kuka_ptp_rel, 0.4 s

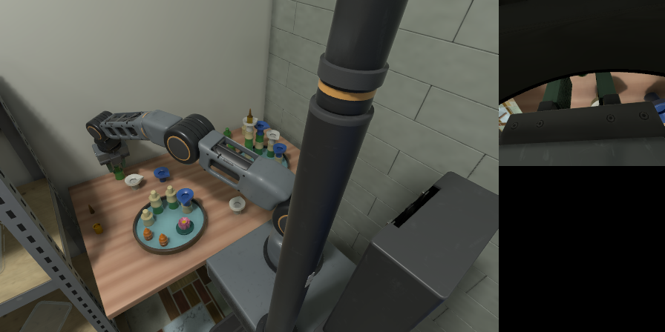R joints -24 67 41 -7 58 27, 685 258 65, 25 0 -97, 0 -100 0, 32. Torso joints 518. Base. Camera -174 357 704, 59 -48 -65, -61 -79 4

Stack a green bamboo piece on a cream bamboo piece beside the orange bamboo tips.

PTP_REL {A1 -0.02, A2 1.06, A3 -0.08, A4 -0.09, A5 -0.97, A6 0.17}
GRIP(10.5)
